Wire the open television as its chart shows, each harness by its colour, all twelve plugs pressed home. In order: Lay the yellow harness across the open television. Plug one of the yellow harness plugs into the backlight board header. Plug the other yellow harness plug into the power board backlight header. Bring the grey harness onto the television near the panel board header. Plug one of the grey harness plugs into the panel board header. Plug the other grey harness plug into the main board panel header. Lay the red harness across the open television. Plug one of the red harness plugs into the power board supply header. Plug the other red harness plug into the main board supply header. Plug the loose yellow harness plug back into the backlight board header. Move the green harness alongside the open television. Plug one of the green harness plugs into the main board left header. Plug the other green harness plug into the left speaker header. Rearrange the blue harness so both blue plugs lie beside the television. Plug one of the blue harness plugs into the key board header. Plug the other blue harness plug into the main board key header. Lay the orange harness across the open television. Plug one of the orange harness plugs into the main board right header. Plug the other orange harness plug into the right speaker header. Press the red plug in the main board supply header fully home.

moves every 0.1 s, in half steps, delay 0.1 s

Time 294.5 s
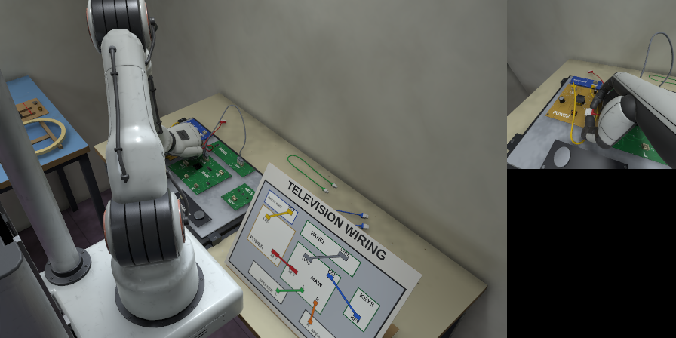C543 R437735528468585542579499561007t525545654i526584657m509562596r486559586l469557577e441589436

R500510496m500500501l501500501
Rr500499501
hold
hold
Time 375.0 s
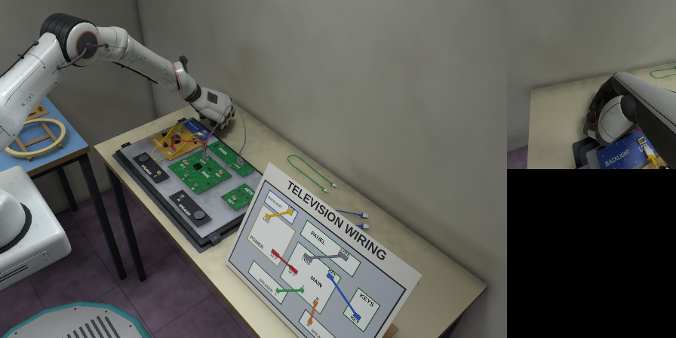C543 R466741579488591541599513501000t525553655i526581657m509561606r486557594l470555585e399616478

R501498486
hold
hold
hold
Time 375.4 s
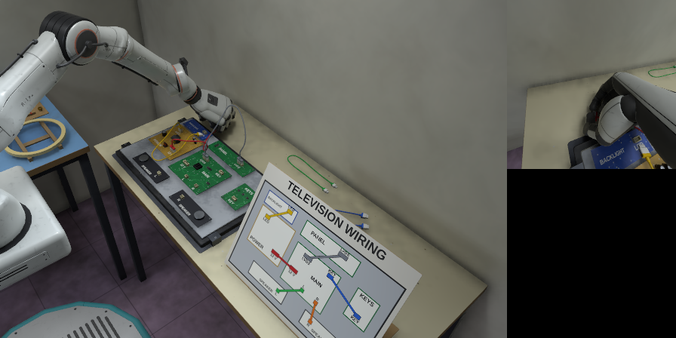C543 R467741578488590541599513501000t525552655i526581657m509561606r486557594l470555585e400615478

hold
R500496497499500498500
R500496497496500498500
R500490500493500501500
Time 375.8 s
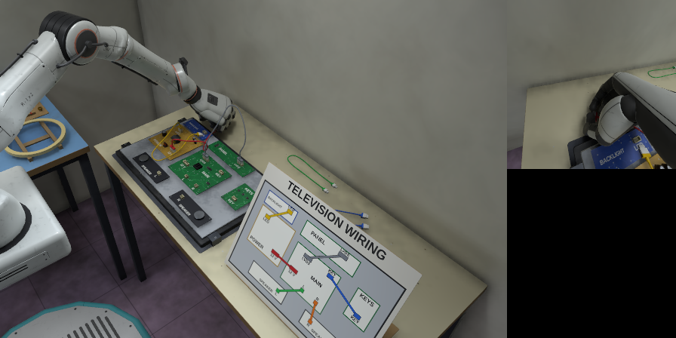C543 R467741577489591540599512501000t525552655i526581657m509561606r486557594l470555585e399615478

R500484500488498502500
R503478500484498500500
R503478500482498500500
R506474501480496501500r500500499
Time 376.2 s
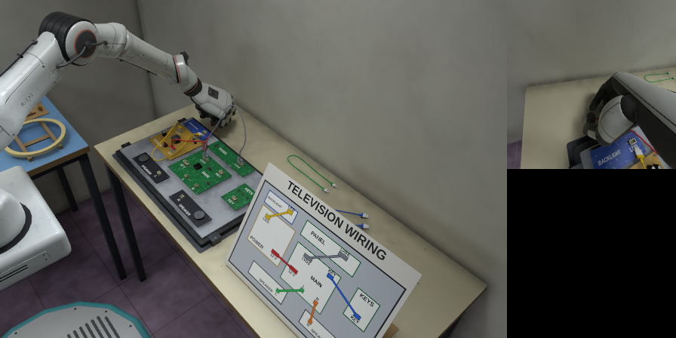C543 R467738577488595529599513500000t525552655i526581657m509561606r486557594l470555585e399616479

R511472501479494500500
R520468502477492498500
R523470502478492495500
R520474502483494496500
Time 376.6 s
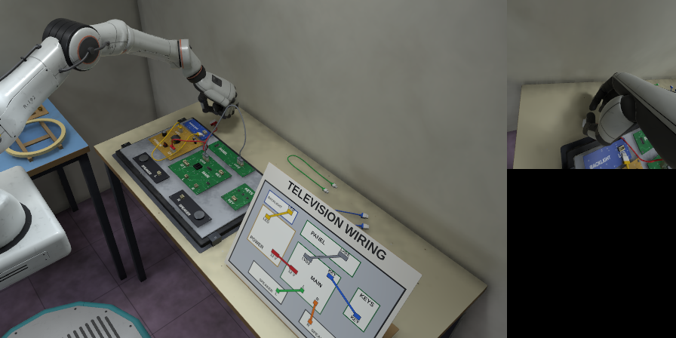C543 R471732577489599512599511503000t525552655i526581657m509561606r486557594l470555585e399622481

R513484500490496498500
R506490498494498499500
R502496496
hold
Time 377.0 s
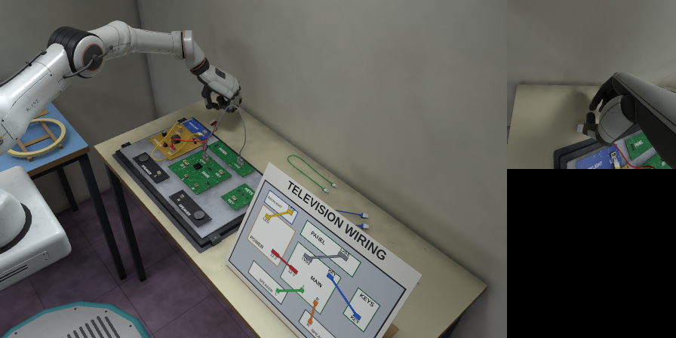C543 R473730577489599506599511504000t525552655i526581657m509561606r486557594l470555585e399626482

hold
hold
hold
hold
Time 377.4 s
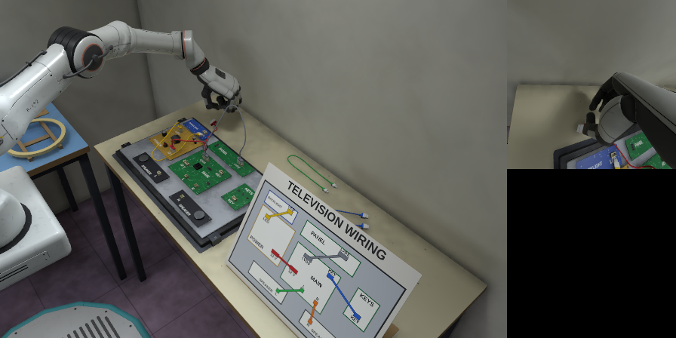C543 R473730577489599507599510504000t525552655i526581657m509561606r486557594l470555585e399626482

R499498498502500499500
R497504497503500497500
R495512494505502496500
R492520491508502494500
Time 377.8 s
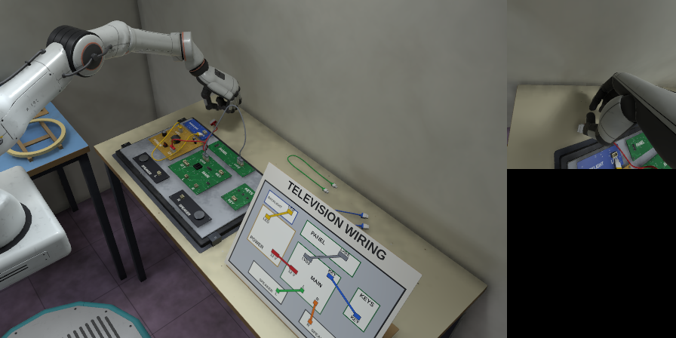C543 R473731577491599508600509504000t525552655i526581657m509561606r486557594l470555585e399624482

R491524489512500493500
R490524488512500493500
R488522486513502494500
R489516491512502495500
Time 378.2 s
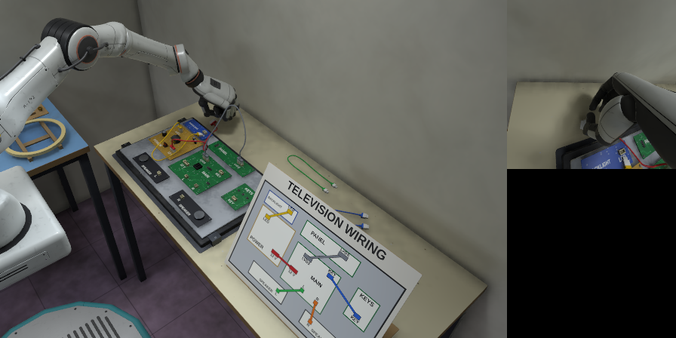C543 R471737576496598517600503504000t525552655i526581657m509561606r486557594l470555585e397619481

R491512492507500496500
R495504494503500497500
R499500496502500499500
hold
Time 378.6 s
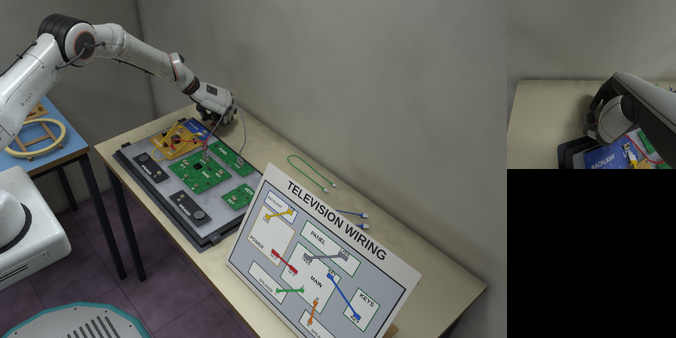C543 R470739575498598521600501504000t525552655i526581657m509561606r486557594l470555585e397618480

R500498497
hold
R499500498
R499506498
R500508497
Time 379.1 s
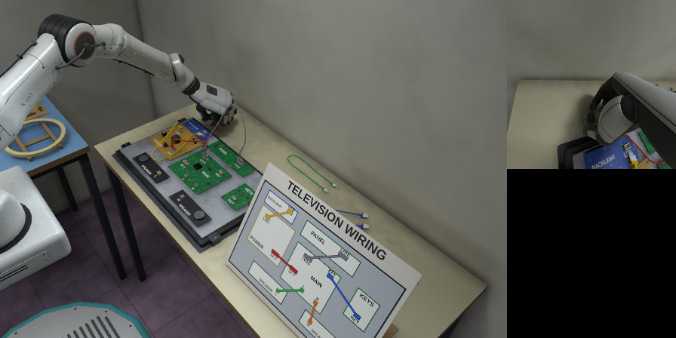C543 R470740575498598521600501504000t525552655i526581657m509561606r486557594l470555585e397618481

R500508497
R500506497
R500504497
R500502497
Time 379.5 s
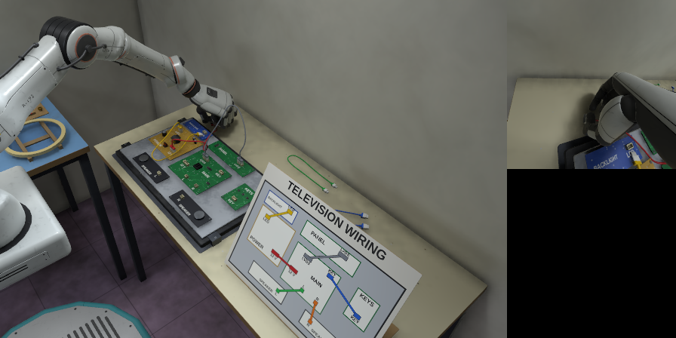C543 R470742575498598521600501504000t525552655i526581657m509561606r486557594l470555585e397620481

R499502498
R499502498
R499502498
hold
R500498497
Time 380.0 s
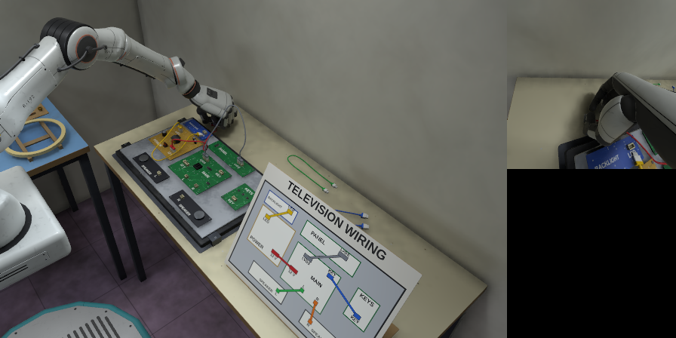C543 R470742575498598521600501504000t525553654i526581657m509561606r486557594l470555585e397620481

Ri499500500
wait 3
Rt499499501
hold
R503498500
R505500503
R511500507
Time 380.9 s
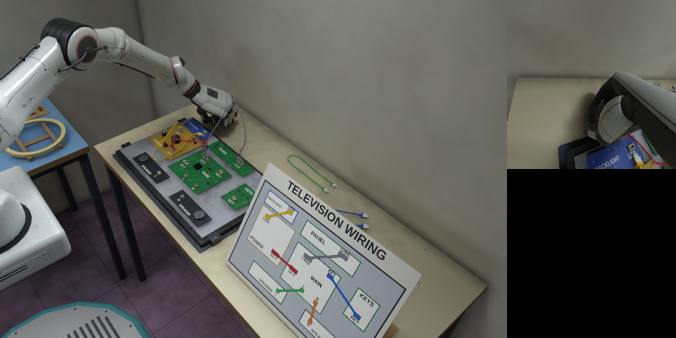C543 R470742576498598521600501504000t524552654i526581657m509561606r486557594l470555585e398621481

R515500511
R517500514
R517498514t501500501
R518498516
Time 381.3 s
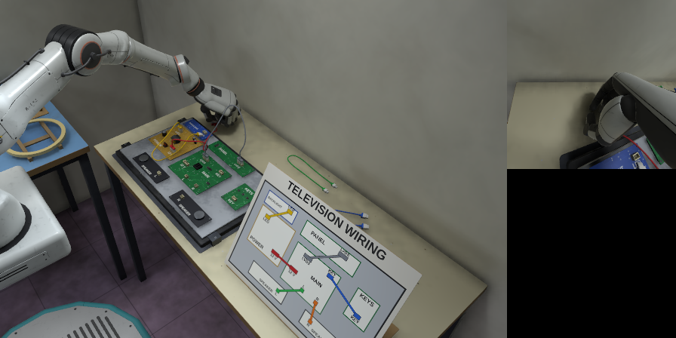C543 R474742579497598521600502504000t524552655i526581657m509561606r486557594l470555585e399626482

R517498514
R518498516t500500499
R516498516
R514498514
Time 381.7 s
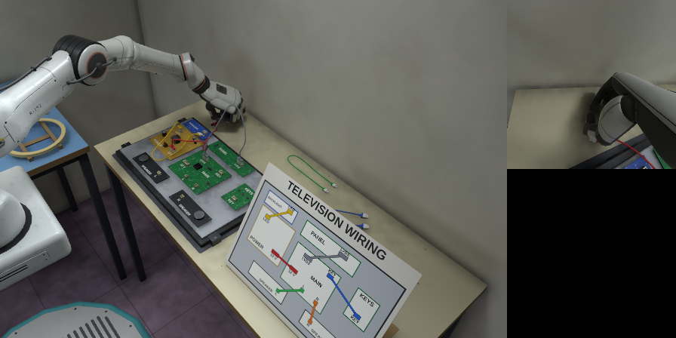C543 R478743583498598520600502504000t524552655i526581657m509561606r486557594l470555585e400633483

R512498511
hold
R502498499
hold
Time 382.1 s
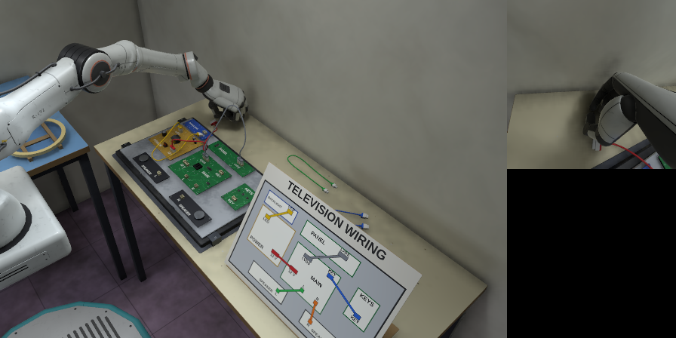C543 R479743584498598521600502504000t524552655i526581657m509561606r486557594l470555585e401637483

hold
hold
hold
hold
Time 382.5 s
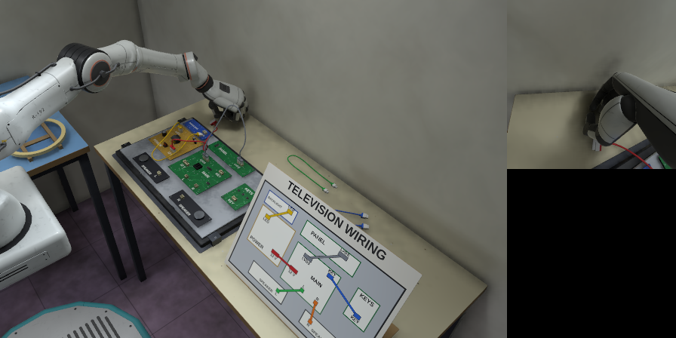C543 R480743584498598521600501504000t524552655i526581657m509561606r486557594l470555585e401636483

hold
hold
hold
hold
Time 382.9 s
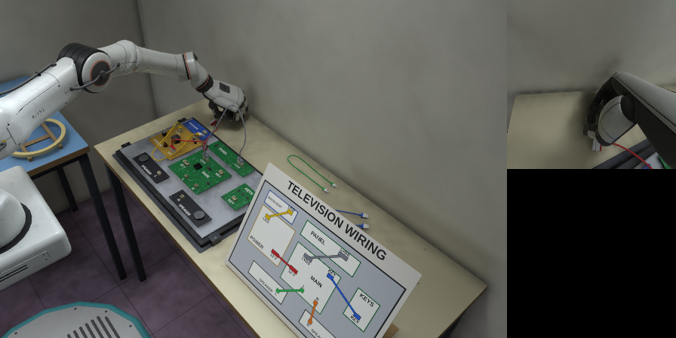C543 R480743584498598521600501504000t524552655i526581657m509561606r486557594l470555585e401636483

hold
hold
hold
hold
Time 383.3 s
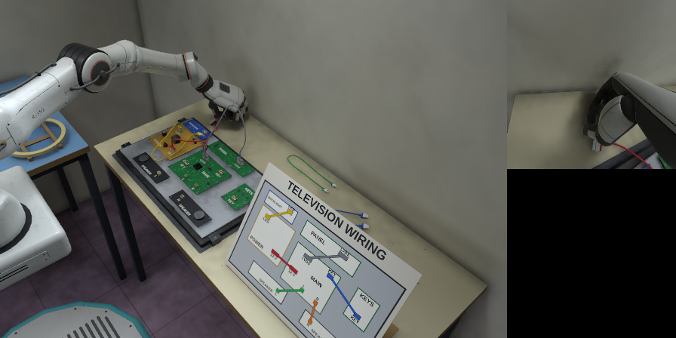C543 R480743584498598521600501504000t524552655i526581657m509561606r486557594l470555585e401636483

hold
R497486497
R492474496
R477462491499504498500
R457458483497506497500
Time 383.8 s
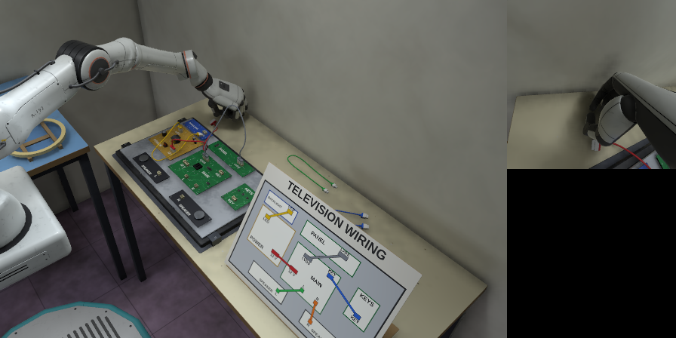C543 R478740584498598521600501503000t524552655i526581657m509561606r486557594l470555585e399631483

R437460477501510494500
R422468469499514493500
R415480464499514493500
R414486462499512493500
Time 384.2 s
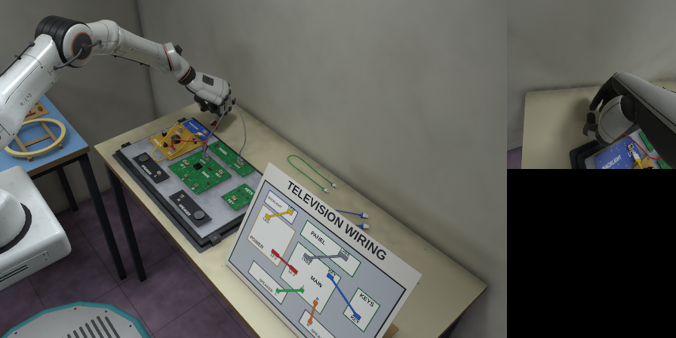C543 R464732579505598522600496495000t524552655i526581657m509561606r486557594l470555585e390614482

R432494468501510494500
R454498476500506497500
R477500485
R492500494498502501500
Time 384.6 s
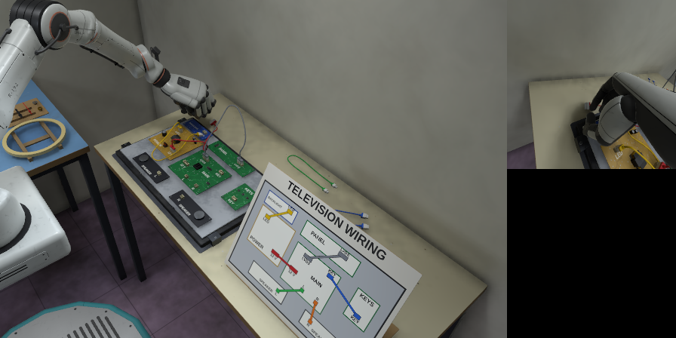C543 R452731574510597523599493489000t524552655i526581657m509561606r486557594l470555585e384608482

hold
hold
R500496497t498503503i501497501
Ri501498501
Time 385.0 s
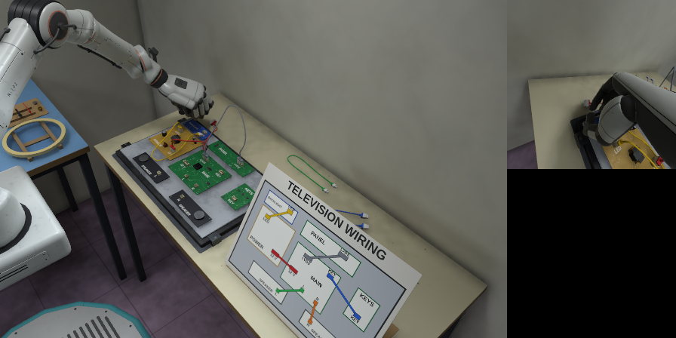C543 R451731574510597522599493488000t524552655i526581657m509561606r486557594l470555585e384608482

Rt499507500i500505503
Rt501510498i500505503
Rt501510497i500505502
Rt502510497i501505502
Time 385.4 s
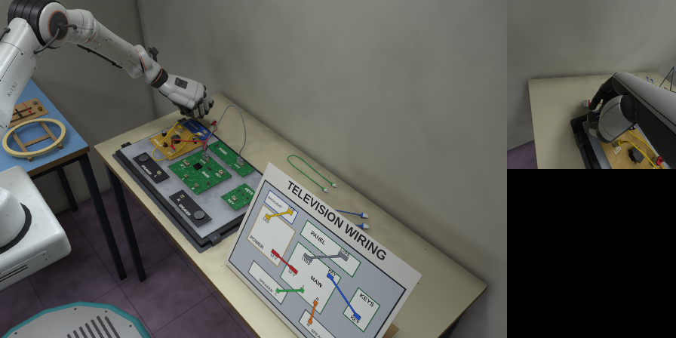C543 R451731574509597522599493488000t523559656i526584660m509561606r486557594l470555585e384608482

Rt502509497i501505502
Rt502509497i501505502
Rt502508497i501505502
Rt502508498i501505502
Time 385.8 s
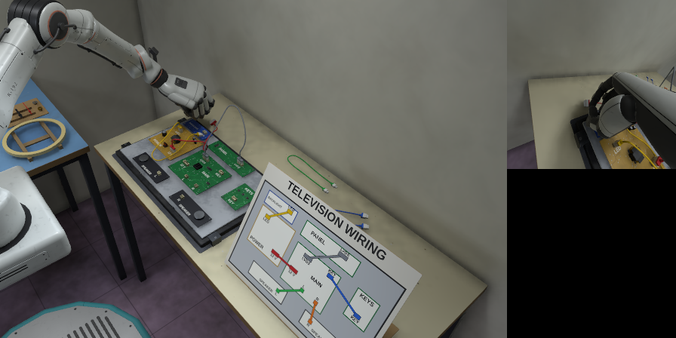C543 R451731574509597522599493488000t525571652i527589662m509561606r486557594l470555585e384608482

Rt502508498i501505502
Rt502508497i502505502
Rt502508497i501497501
Rt502508496i501497501
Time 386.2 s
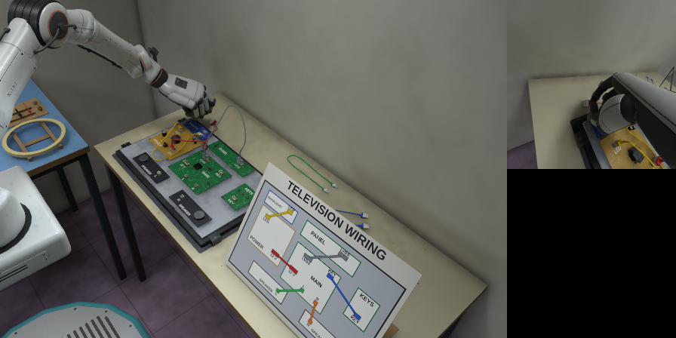C543 R451731574509597522599493488000t528581649i529597666m509561606r486557594l470555585e384608482

Rt502508496i500504501
Rt502508496i500506502
Rt502508495
Rt502508495i500502501
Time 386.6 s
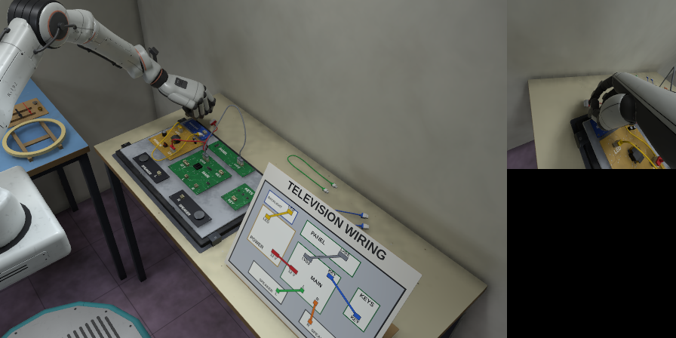C543 R451731574509597522599493488000t530590645i530601668m509562606r486557594l470555585e384608482

Rt502508495i500502501
hold
hold
Ri500502501
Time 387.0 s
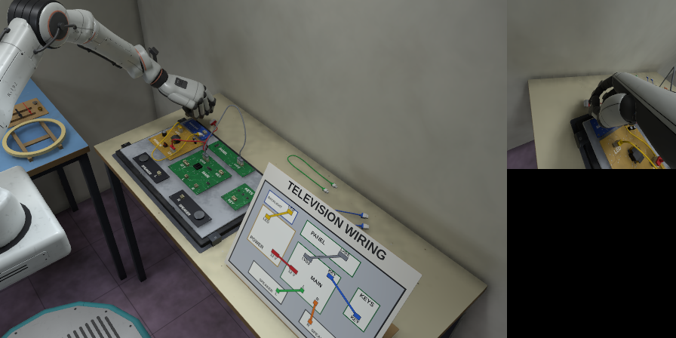C543 R451731574509597522599493488000t532595643i530604670m509563605r486557594l470555585e384608482

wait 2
R502502499499500498500i500501501
R503508500495502497500i500501501
R504512502493504495500i500501501
R504514502493504495500i500502501
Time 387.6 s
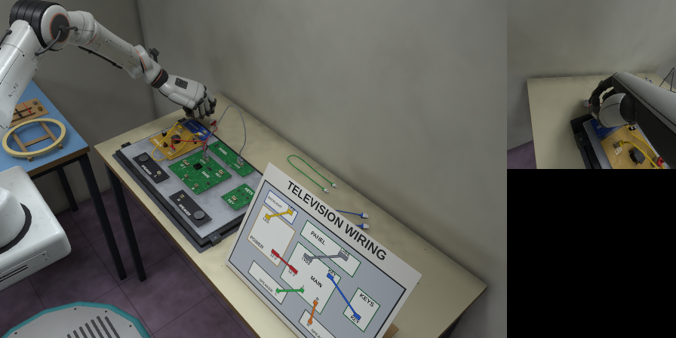C543 R452733574512598519599491487000t532595643i530606671m509563605r486557594l470555585e384611484

R503508500493504495500
R501504502i500502501
R500500500
R500500497499500498500i500502501
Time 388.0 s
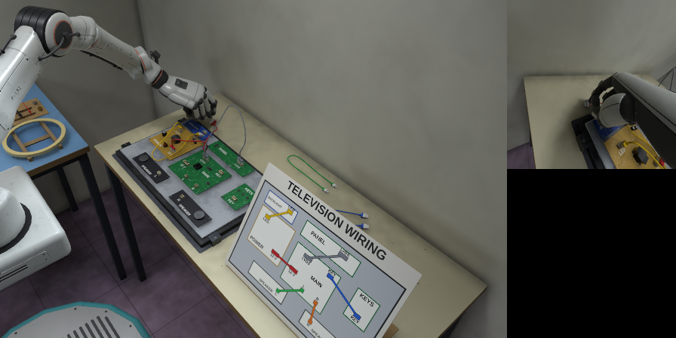C543 R452735574514598515598488485000t532595643i530608672m509563605r486557594l470555585e383615485

hold
Ri500502501
R500498497
R503500497i500502501
R509502498
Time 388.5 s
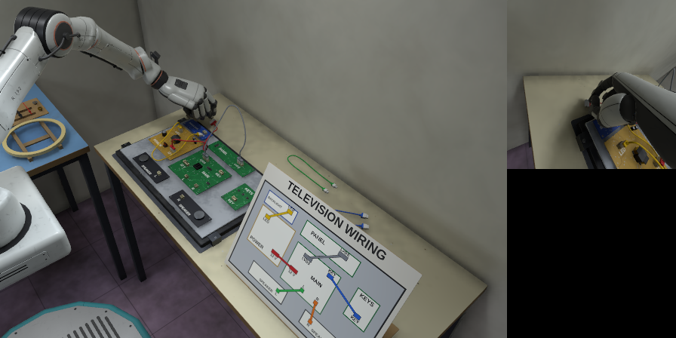C543 R453735575515598515598487485000t532595643i530610673m509563605r486557594l470555585e383616486

R510504499i500502501
R509504498
R506506498t499504498i500502501
R502506499t496503500
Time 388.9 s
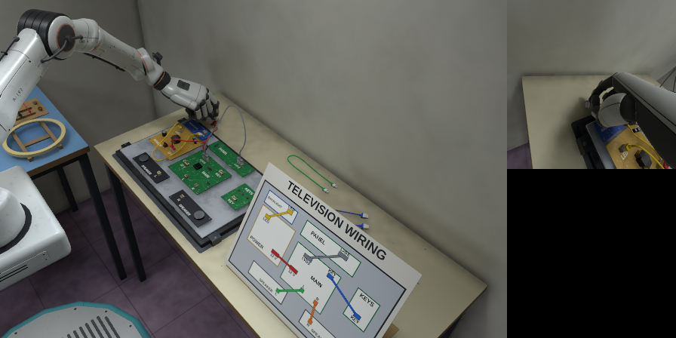C543 R455737575515598515598487485000t533598641i530613674m509562606r486557594l471555585e384618486

R499508498t495501502i500502501
R499508498t496501502i500502501
R500506497500500500500t495501501
R500504497i500502500
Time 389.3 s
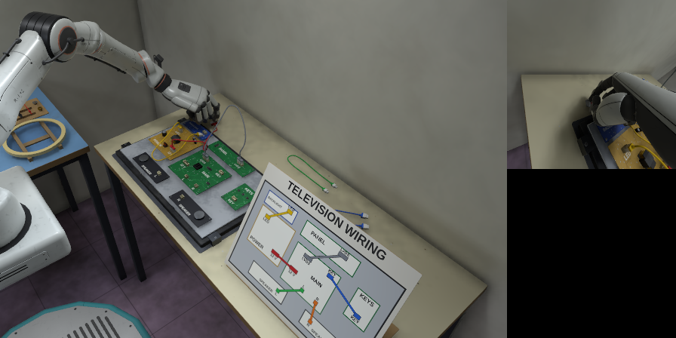C543 R455739575515598515598487485000t529598644i530616676m509562605r486557594l470555585e384619486

R500504497i500502501
R500506497t497502500
R500498497i500503501
Ri500505500
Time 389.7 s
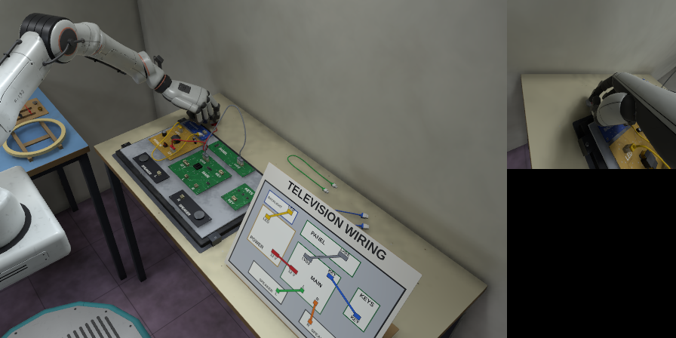C543 R455739575515598515598487485000t528598645i529616676m509562606r486557594l470555585e384620487

R500498497t498501499i501506500
hold
Ri500502500
Ri500500501
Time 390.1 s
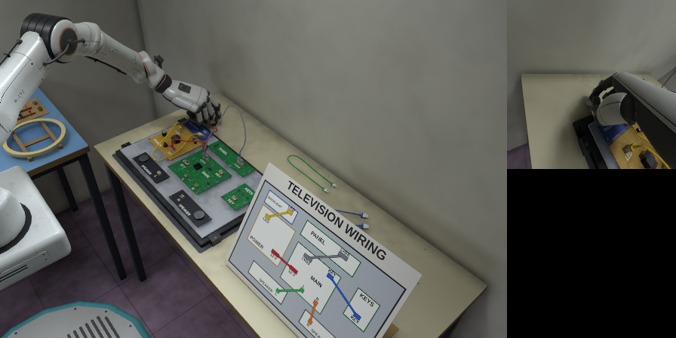C543 R455739575515598514598487485000t528598646i530622677m509562606r486557594l470555585e384619487

hold
R500492497
R500488497t497501499i500501500
R497486497i499502500
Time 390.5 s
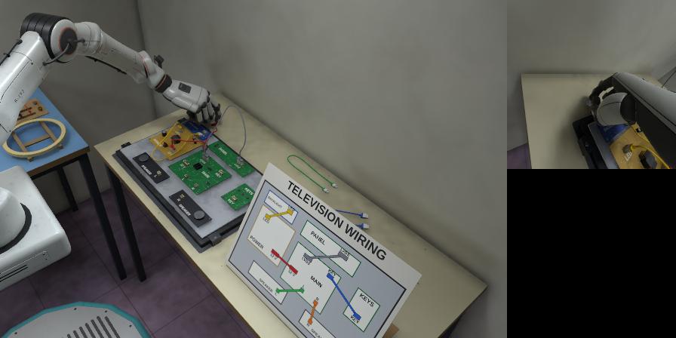C543 R455738575515598514598487485000t528598646i530622678m509562606r486557594l470555585e384619486

R495490497
R490492498i500501500
R489496499i500501500
R487496497
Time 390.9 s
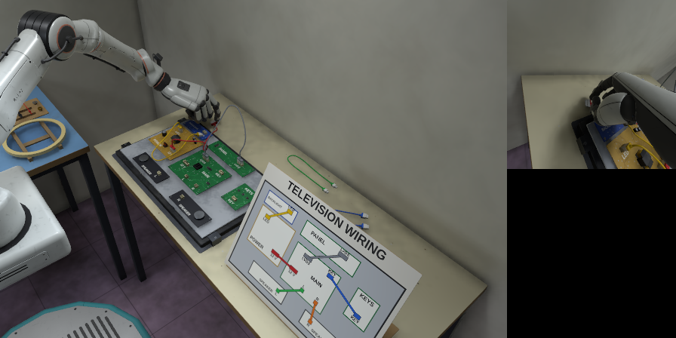C543 R454737575515598514598488485000t528598646i529624677m509562606r486557594l470555585e384617486

R489498496
R493500495
R499506496
R500508497
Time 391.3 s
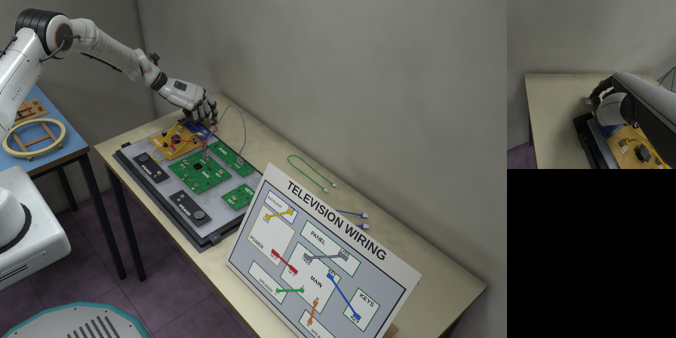C543 R452737575515598514598487485000t528598646i529625677m509562606r486557594l470555585e383617486

R500506497
R500504497
R500504497
hold
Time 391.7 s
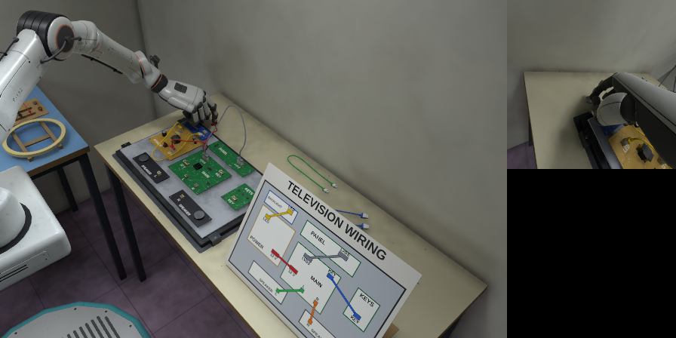C543 R452739575515598514598487485000t528598646i529625677m509562606r486557594l470555585e383618487

R500498497
Ri501498501
Ri501497501
R499498498i501498501
Ri501500500
Ri501502500
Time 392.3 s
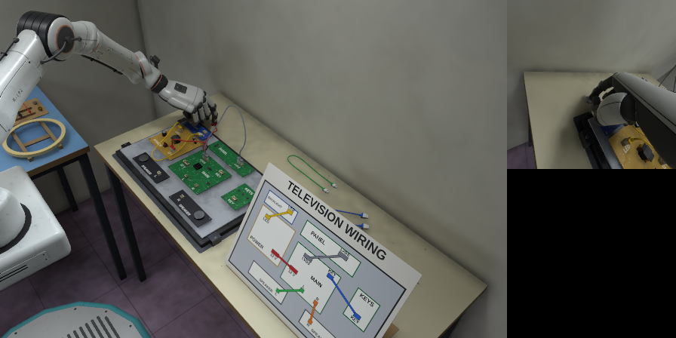C543 R452739575515598514598487485000t528598646i530624678m509562606r486557594l470555585e383618487

Ri500504500
R500498497i499504500
Ri498504499
Ri498502499
Ri499499499
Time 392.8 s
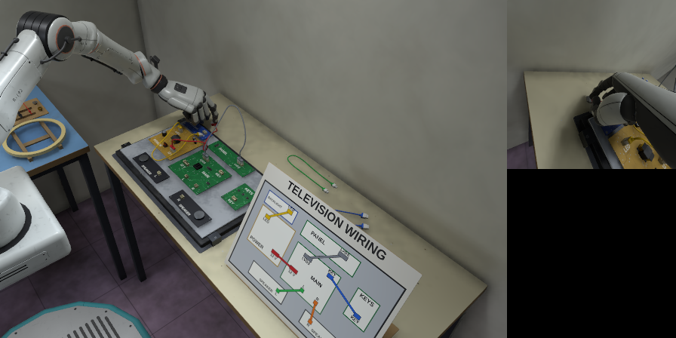C543 R452739575515598514598487485000t528598646i529629678m509562606r486557594l470555585e383618487

Ri500497500
Ri501497500
R499498498496500498500i501498501
R500502503485502494500
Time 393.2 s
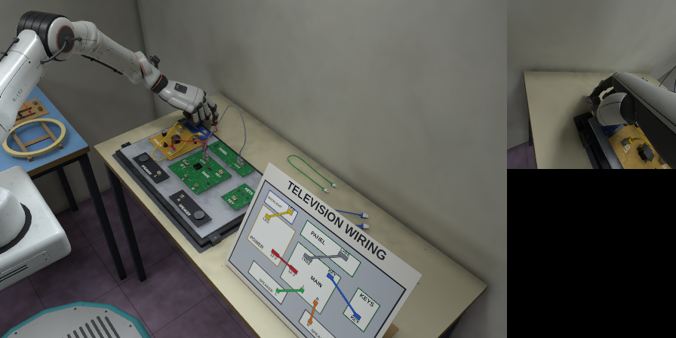C543 R452739574515598514598487485000t528598646i529626677m509562606r486557594l470555585e383619487

R498504507477504491500
R499506506
R504504505496500498500
R512502505
